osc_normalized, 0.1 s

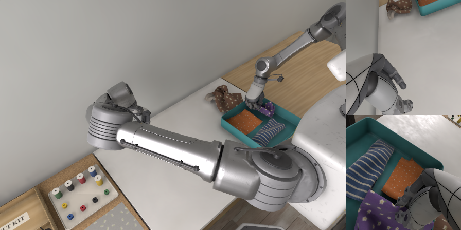R 501 -365 859, -9 -31 -95, 0 95 -31, 0, tips 16 36 133, 25 50 134, 5 50 135, -11 51 131. L 673 227 957, -20 29 -94, -32 88 34, 14, tips 15 -29 134, 16 -72 136, 7 -47 80, -11 -44 71. Base. Camera -22 549 1783, 58 -41 -70, -62 -79 -5

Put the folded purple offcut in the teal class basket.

[0.002, 0.027, -0.024, -0.015, -0.005, 0.006, 1.00, 0.000, 0.000, 0.000, 0.000, 0.000, 0.000, 0.000, 0.000, 0.000, 0.000, 0.000, 0.000, 0.001, 0.002, -0.001, 0.000, 0.000, 0.000, 0.74, 0.000, 0.000, 0.000, 0.000, 0.000, 0.000, 0.000, 0.000, 0.000, 0.000, 0.000, 0.000, 0.000, 0.000, 0.000]
